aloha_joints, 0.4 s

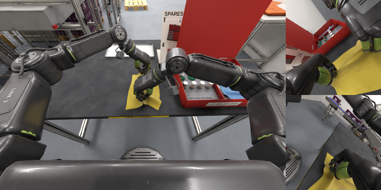R joints 76 35 -75 118 89 -64 -10, 358 -2 65, 0 0 -100, 1 100 0, 0, tips 16 44 123, 23 55 125, 4 53 125, -13 50 121, -28 51 109. L joints 86 22 -85 73 111 -64 -45, 530 1 66, 0 -1 -100, 0 100 -1, 0, tips 15 -43 122, 20 -56 125, 4 -52 123, -13 -50 122, -28 -52 110. Torso joints 362. Base. Head 0 55. Camera 95 0 470, 57 0 -82, 0 -100 0
[1.503, 0.387, -1.483, 1.277, 1.929, -1.116, -0.778, 0.00, 0.015, -0.043, 0.122, 0.020, -0.056, 0.125, 0.004, -0.052, 0.123, -0.013, -0.050, 0.122, -0.028, -0.052, 0.110, 1.319, 0.619, -1.311, 2.061, 1.545, -1.125, -0.169, 0.00, 0.016, 0.044, 0.123, 0.023, 0.055, 0.125, 0.004, 0.053, 0.125, -0.013, 0.050, 0.121, -0.028, 0.051, 0.109, 0.362, 0.000, 0.000, 0.000, 0.000, 0.962]

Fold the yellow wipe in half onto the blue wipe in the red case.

[1.511, 0.386, -1.483, 1.276, 1.933, -1.122, -0.775, 0.00, 0.019, -0.066, 0.111, 0.020, -0.040, 0.118, 0.005, -0.048, 0.121, -0.013, -0.051, 0.122, -0.028, -0.052, 0.110, 1.326, 0.618, -1.305, 2.060, 1.555, -1.132, -0.167, 0.00, 0.018, 0.066, 0.111, 0.020, 0.040, 0.118, 0.005, 0.047, 0.121, -0.013, 0.049, 0.121, -0.028, 0.051, 0.109, 0.364, 0.000, 0.000, 0.000, 0.002, 0.960]
